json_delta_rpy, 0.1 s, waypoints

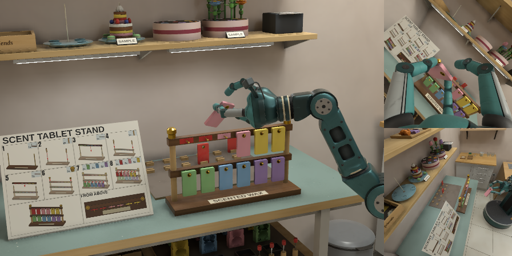R 601 116 384, 98 -21 -3, -20 -97 16, 44, tips 0 -34 152, 21 12 150, -29 17 152. Base. Camera -3 1154 667, 54 -79 -28, -83 -56 -3

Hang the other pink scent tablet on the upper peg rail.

{"arm": {"position": {"x": -0.8, "y": 0.0, "z": 0.5}, "rotation": {"roll": 0.0, "pitch": 0.7, "yaw": 0.1}, "grip": 0.20, "thumb": {"thumb_x": 0.0, "thumb_y": 6.9, "thumb_z": -2.0}, "index": {"index_x": 0.0, "index_y": -0.1, "index_z": 0.0}, "middle": {"middle_x": 8.0, "middle_y": -6.0, "middle_z": -2.0}}, "base": {"forward": 4.3, "left": -0.2, "turn_left": -6.4}}
